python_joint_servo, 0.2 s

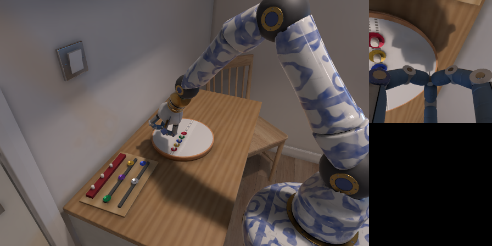R joints 14 34 1 107 0 10 -2, 616 -129 91, 47 -10 -87, 86 -18 49, 5, tips 0 -11 132, 9 5 131, -8 5 131. Torso joints 521. Base. Camera 204 462 626, 38 -72 -58, -88 -48 3
arm.servo_j([0.245, 0.592, 0.016, 1.876, 0.001, 0.166, -0.031])
arm.gripper.move(0.005)
arm.move_thumb(0.000, -0.011, 0.132)
arm.move_index(0.009, 0.005, 0.131)
arm.move_middle(-0.008, 0.005, 0.131)
torso.move(0.521)
base.move(0.000, 0.000, 0.000)

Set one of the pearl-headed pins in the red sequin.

arm.servo_j([0.301, 0.624, 0.004, 1.763, 0.004, 0.403, -0.047])
arm.gripper.move(0.000)
arm.move_thumb(0.000, -0.005, 0.128)
arm.move_index(0.000, 0.000, 0.125)
arm.move_middle(0.000, -0.001, 0.124)
